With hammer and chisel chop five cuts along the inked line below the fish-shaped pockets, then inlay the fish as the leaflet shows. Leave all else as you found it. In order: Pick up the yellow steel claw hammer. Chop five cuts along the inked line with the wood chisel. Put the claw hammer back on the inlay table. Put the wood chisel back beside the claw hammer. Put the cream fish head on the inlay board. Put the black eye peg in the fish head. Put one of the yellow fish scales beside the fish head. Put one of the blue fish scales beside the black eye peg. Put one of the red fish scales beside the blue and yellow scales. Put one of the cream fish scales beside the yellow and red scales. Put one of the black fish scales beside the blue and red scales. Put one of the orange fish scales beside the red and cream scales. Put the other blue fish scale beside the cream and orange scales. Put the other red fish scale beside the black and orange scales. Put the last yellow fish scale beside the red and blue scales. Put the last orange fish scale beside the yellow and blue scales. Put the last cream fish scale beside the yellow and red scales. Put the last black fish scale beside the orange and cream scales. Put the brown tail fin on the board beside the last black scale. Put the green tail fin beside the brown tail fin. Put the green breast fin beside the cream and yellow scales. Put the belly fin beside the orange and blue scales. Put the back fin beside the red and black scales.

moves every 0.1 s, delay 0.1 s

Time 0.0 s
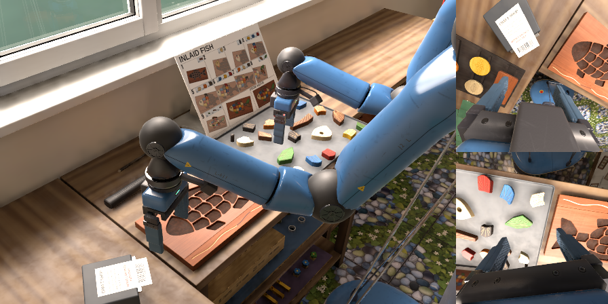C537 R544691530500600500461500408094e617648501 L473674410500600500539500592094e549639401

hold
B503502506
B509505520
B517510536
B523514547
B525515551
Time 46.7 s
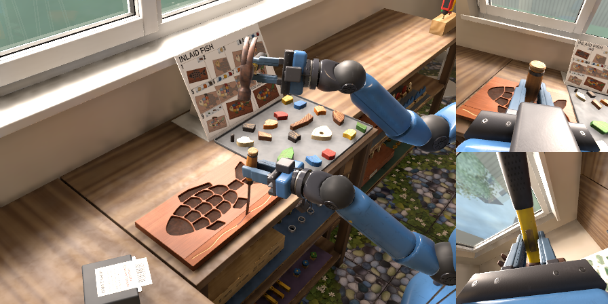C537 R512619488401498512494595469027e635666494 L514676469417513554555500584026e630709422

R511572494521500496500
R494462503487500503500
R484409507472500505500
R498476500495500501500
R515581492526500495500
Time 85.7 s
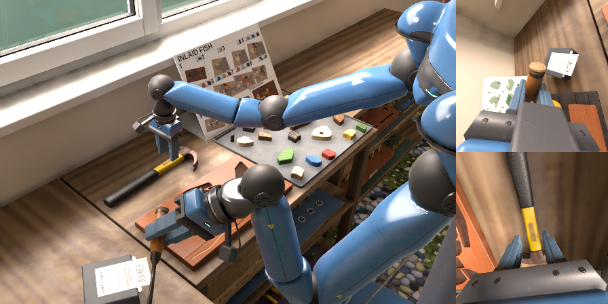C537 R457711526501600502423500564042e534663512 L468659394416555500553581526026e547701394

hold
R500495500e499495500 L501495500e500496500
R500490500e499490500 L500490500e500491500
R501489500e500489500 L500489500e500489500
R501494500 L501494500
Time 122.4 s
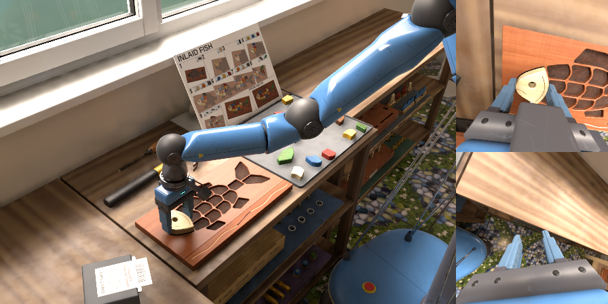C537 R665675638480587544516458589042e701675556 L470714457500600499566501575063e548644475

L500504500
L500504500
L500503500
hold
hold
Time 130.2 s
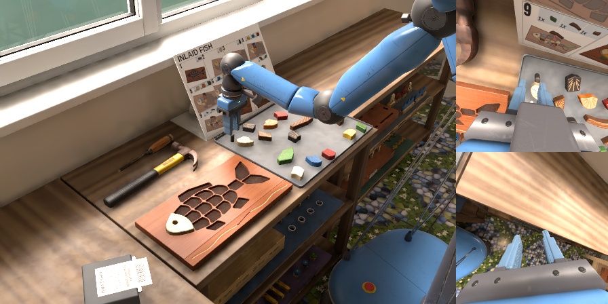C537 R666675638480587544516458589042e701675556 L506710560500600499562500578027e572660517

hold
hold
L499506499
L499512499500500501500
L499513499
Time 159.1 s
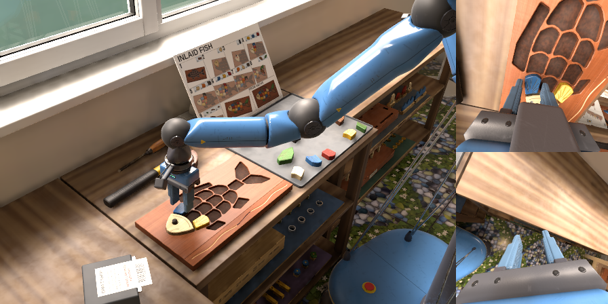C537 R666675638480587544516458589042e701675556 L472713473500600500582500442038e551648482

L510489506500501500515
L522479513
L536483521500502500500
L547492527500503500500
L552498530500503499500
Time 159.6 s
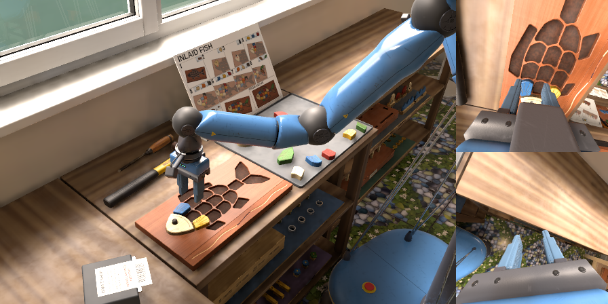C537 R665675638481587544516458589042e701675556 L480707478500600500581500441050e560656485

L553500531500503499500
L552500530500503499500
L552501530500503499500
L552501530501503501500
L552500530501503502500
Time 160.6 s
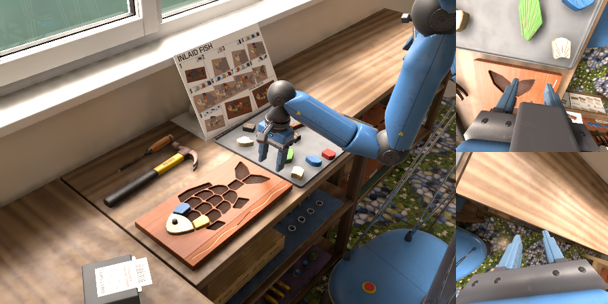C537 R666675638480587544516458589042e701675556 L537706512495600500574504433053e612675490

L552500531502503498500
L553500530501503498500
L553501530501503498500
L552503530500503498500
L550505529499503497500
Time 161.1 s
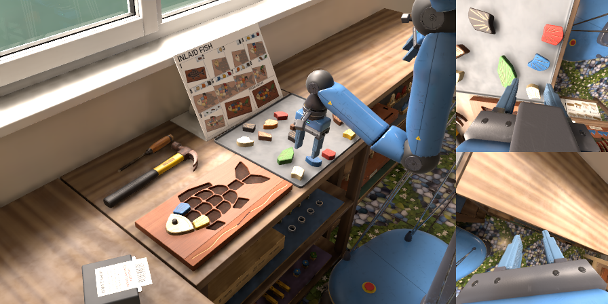C537 R666675638480587544516458589042e701675556 L565707529496600502570504429053e626674480

L541513523499502497500
L529520516500502497500
L515514509500501498500
L505505503
hold
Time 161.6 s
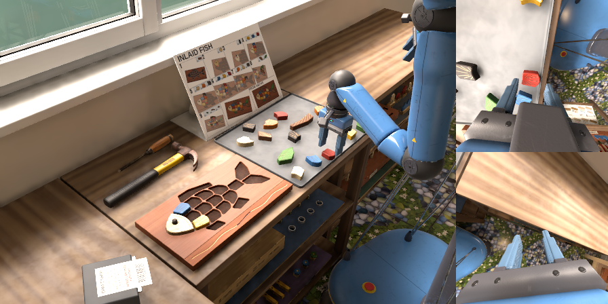C537 R666675638480587544516458589042e701675556 L584713540500600499568500426053e624673474

hold
L500505502
L500511503
L500511502
L500508501
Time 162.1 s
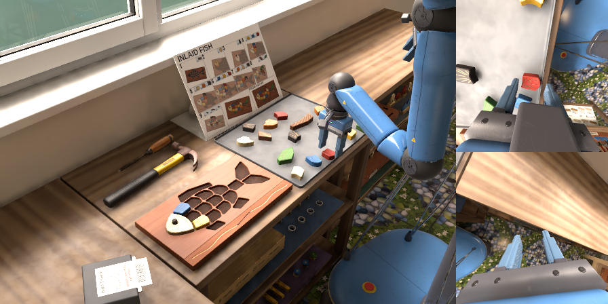C537 R666675638480587544516458589042e701675556 L584715541500600500568500426053e624673474

L500504500
hold
hold
L500500500
L500500500501500500460
L500500500501500500460
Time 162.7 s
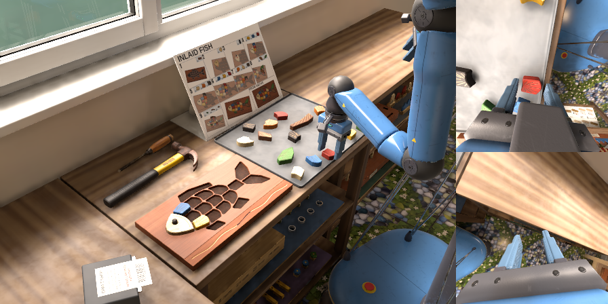C537 R666675638480587544516458589042e701675556 L584718541500600500568500426053e625673474

L500500500500500500460
hold
hold
L500500500500500500460
L500499500500500500490
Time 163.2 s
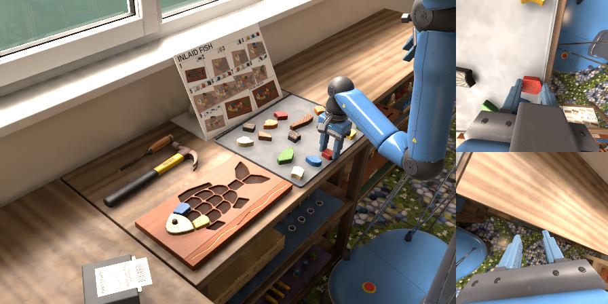C537 R666675638480587544516458589042e701675556 L584718541500600500568500426039e625673473

L500499500500500500490
L500500500500500500490
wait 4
L500487500
L498476499500499500500
L488475492501494501500
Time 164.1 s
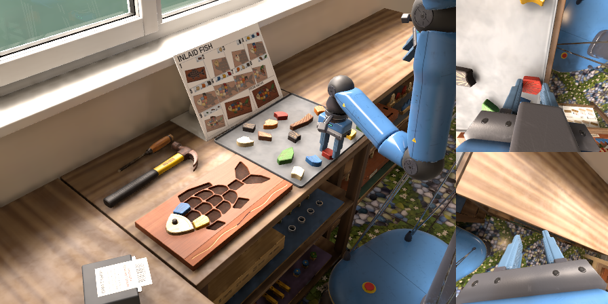C537 R666675638480587544516458589042e701675556 L584716541500600500568500426039e625673474

L475478483502489501500
L462486474502483502500
L452494468501478502500
L447498465500476502500
L447500464499476502500
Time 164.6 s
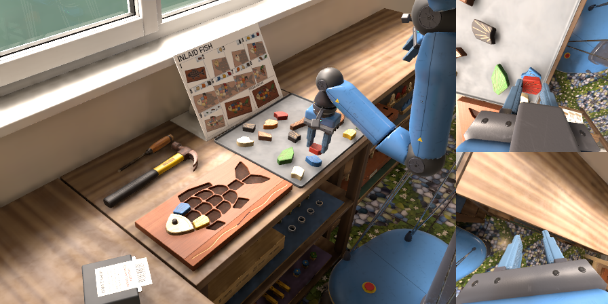C537 R666675638480587544516458589042e701675556 L568706530498600504584504446039e627674479

L447501463499476501500
L447500463499476501500
L447500463499476501500
L447500463499476500500
L447500464499476499500
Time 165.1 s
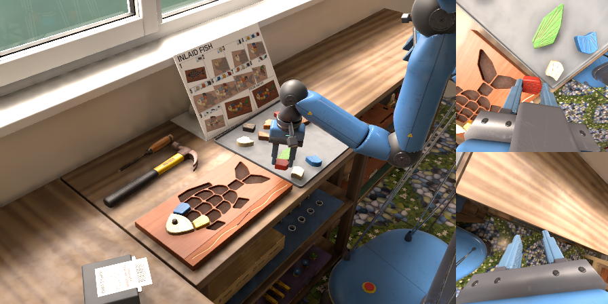C537 R666675638480587544516458589042e701675556 L539706510496600502599505488039e614675489

L448500464499476498500
L448500464499476498500
L448500464499476498500
L448500464500476499500
L447499464500476500500
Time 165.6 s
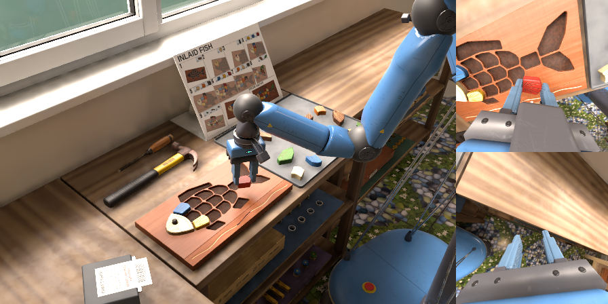C537 R665675638480587544516458589042e701675556 L511706490500600500594500533039e588671489

L447500464499476500500
L449502465499477501500
L456508471500481501500
L467513478500485501500
L482510488499491501500
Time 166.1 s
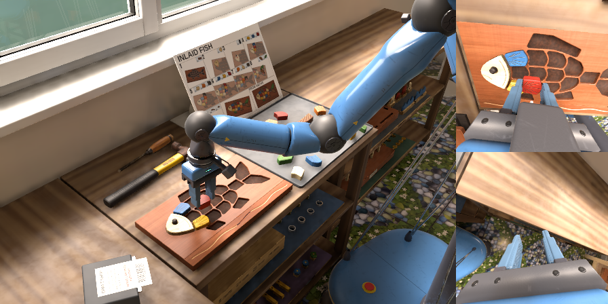C537 R665675638480587544516458589042e701675556 L484708470500600501572499569039e563658482

hold
hold
hold
L500500500
hold
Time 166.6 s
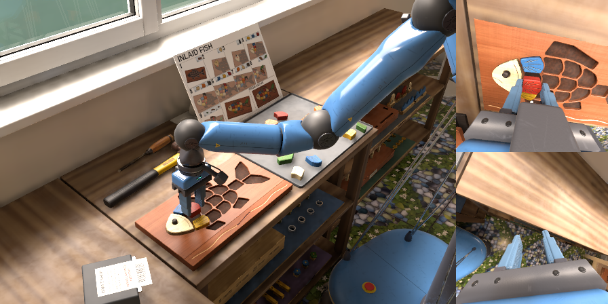C537 R666675638480587544516458589042e701675556 L480710467500600500567501574039e559655480

L499501500
L499501500
hold
hold
L500502501
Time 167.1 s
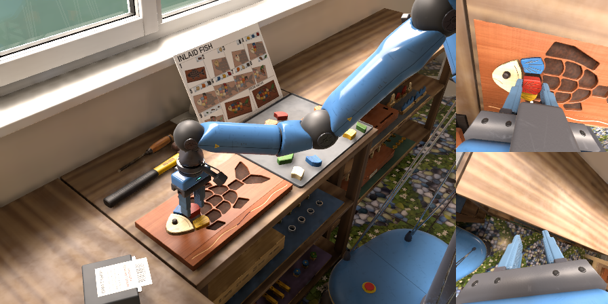C537 R666675638480587544516458589042e701675556 L479711467500600500567500574039e559655480

L500506502
L500507501
L500506500
L500504500
L501503500
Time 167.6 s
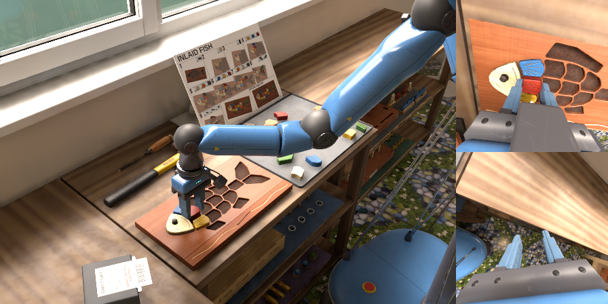C537 R665675638480587544516458589042e701675556 L479714468500600500567500574039e559655480

L501502500
hold
hold
hold
L500500500501499500510
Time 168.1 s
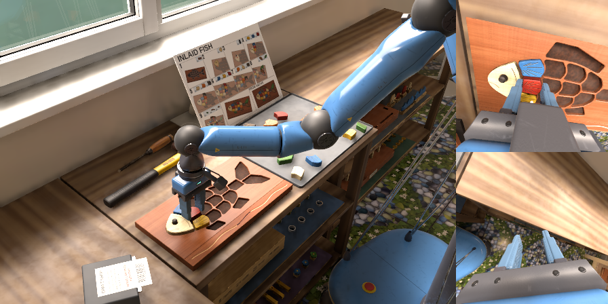C537 R665675638480587544516458589042e701675556 L480715468500600500567500574039e559655480

hold
L500500500500500500500
hold
hold
hold
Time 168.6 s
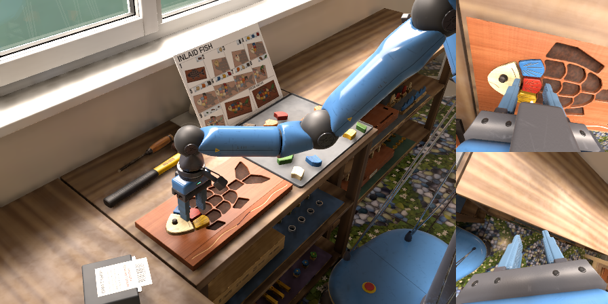C537 R666675638480587544516458589042e701675556 L480715468500600500566500575049e559655480

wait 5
L501499500
hold
hold
L500495500
L500491500
hold
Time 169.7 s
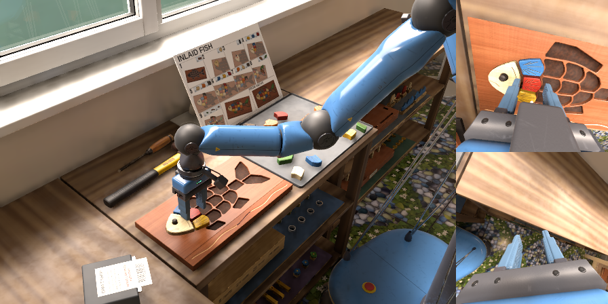C537 R665675638480587544516458589042e701675556 L480713468500600500566500575049e559655480

L500498500
hold
hold
L500500500500500500464
hold
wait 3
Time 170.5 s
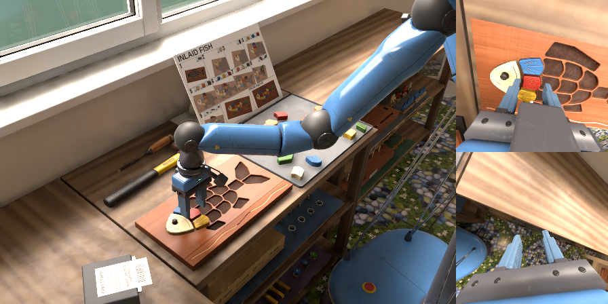C537 R666675638480587544516458589042e701675556 L480712468500600500566500575040e559655480

hold
hold
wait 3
L499500499
L499503499
L500507499
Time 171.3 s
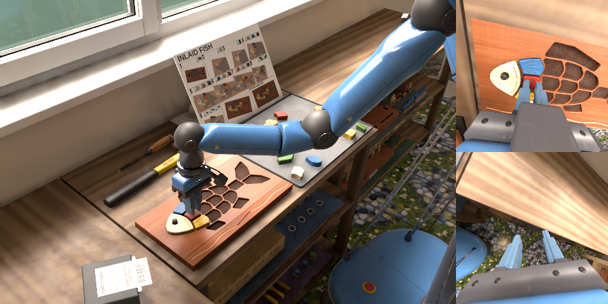C537 R666675638480587544516458589042e701675556 L480712468500600500566500575013e559655480

L500507499
L500505500
L500503500
L500502500
L500496500
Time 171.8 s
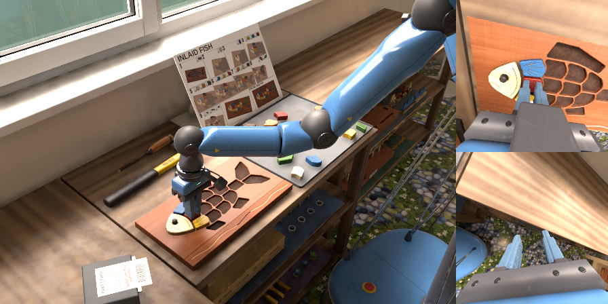C537 R666675638480587544516458589042e701675556 L479715467500600500566500575013e558655480

L500491500
L500492500
hold
hold
hold
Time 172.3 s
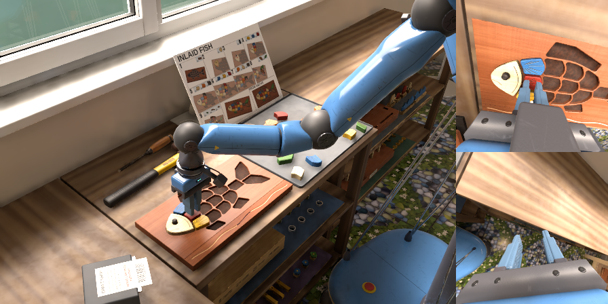C537 R666675638480587544516458589042e701675556 L479712467500600500566500575013e559655480

L511491507500505500535
L524483515500511500500
L537486523500517500500
L546493529500521500500
L550498532500523499500
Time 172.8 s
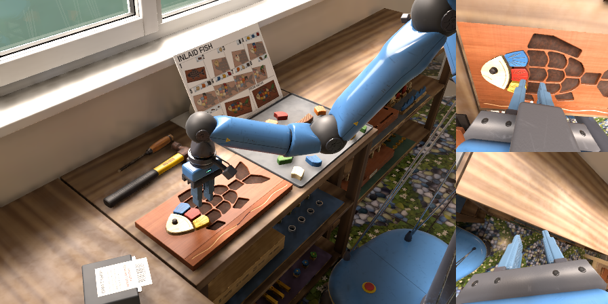C537 R665675638481587544516458589042e701675556 L489707473499600500577501564034e567661483

L550500532500524499500
L550501531500524500500
L550501531500523501500
L550500532500523501500
L550500532500524502500
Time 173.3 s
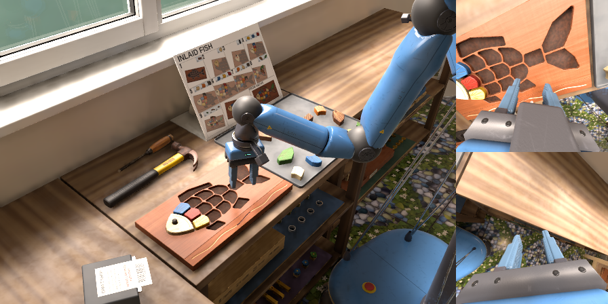C537 R665675638481587544516458589042e701675556 L516707491498600500597502525048e593672490

L550500532500524502500
L550501532500523501500
L551503532500523499500
L549506530500523497500
L540513524500519496500
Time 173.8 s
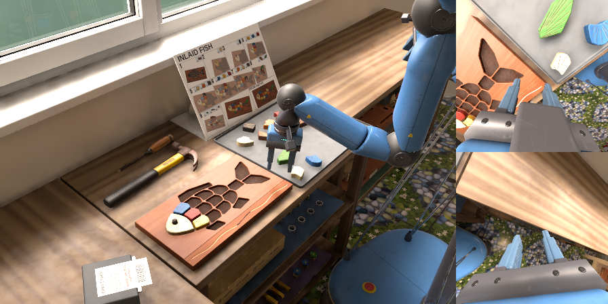C537 R666675638480587544516458589042e701675556 L543707509495600500598505481048e618675488

L528519516499513497500
L515514508
L504505503500502499500
hold
L500500500
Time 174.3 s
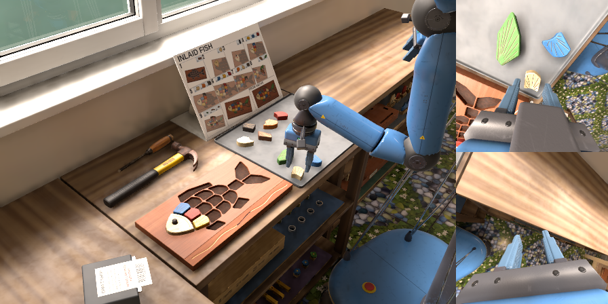C537 R666675638480587544516458589042e701675556 L556713517499600499592500461048e626674484

hold
L501506500501498499500
L502511500501496499500
L502512500
L500510501500499500500
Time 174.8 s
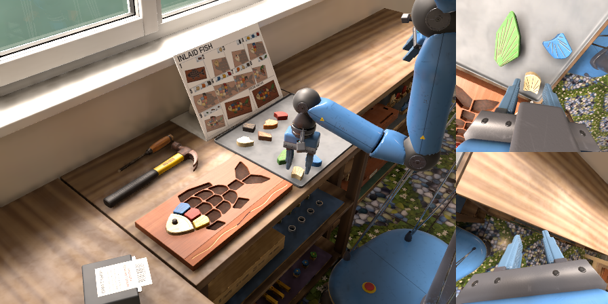C537 R666675638480587544516458589042e701675556 L556716517501600500593500464048e627674484

L500505500
L500501500
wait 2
L500500500500500500460
L500500500500500500460
L500499500500500500460
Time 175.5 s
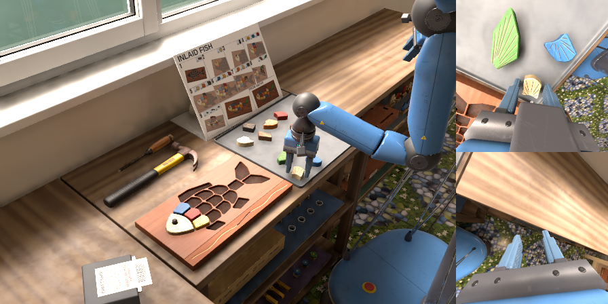C537 R666675638480587544516458589042e701675556 L556719517501600500594500465048e627674484

hold
L500500500500500500465
hold
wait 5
L500488500
L499476498
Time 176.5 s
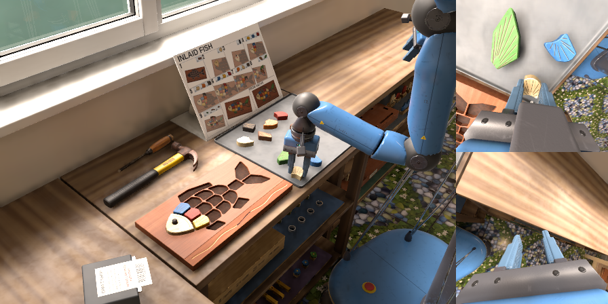C537 R666675638480587544516458589042e701675556 L556719517501600500594500465033e627674484

L490473492501502502500
L478477485501504504500
L466485476501505504500
L456493468500507503500
L452498464498508501500
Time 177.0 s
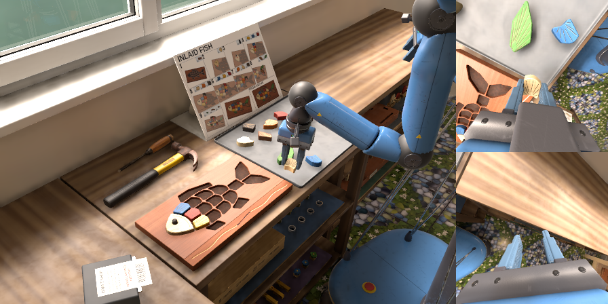C537 R666675638480587544516458589042e701675556 L547707510496600502591505460033e621675487

L452499463497508500500
L453500463498508499500
L453500464498508499500
L453500464499508498500
L453500464499509497500
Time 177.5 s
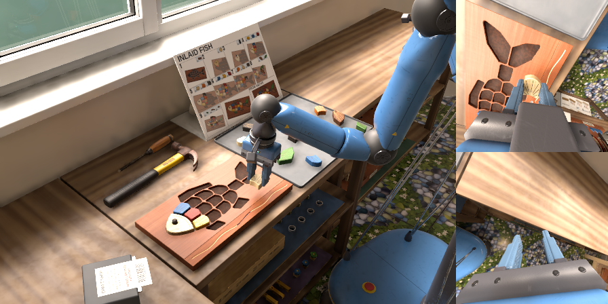C537 R666675638480587544516458589042e701675556 L521706490497600501584503446033e598674489

L453501464499509498500
L454503465499508500500
L462510471500506501500
L473516479500504501500
L486511490499503501500
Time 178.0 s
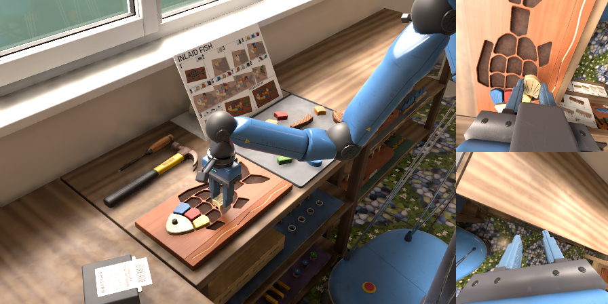C537 R665675638480587544516458589042e701675556 L497708471501600501575500434033e574665483

hold
L500501501
hold
hold
L500504501500499499500
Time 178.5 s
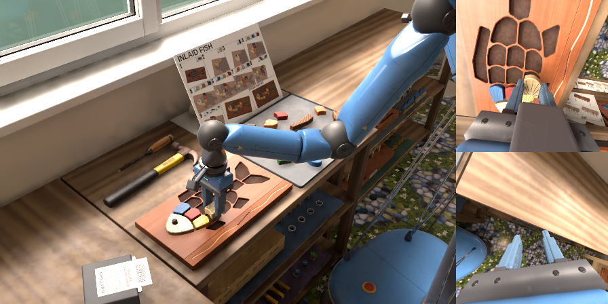C537 R666675638480587544516458589042e701675556 L493711468500600500574500432033e571664482

L499508501
L499509501
L500508501
L501508500
L501507500
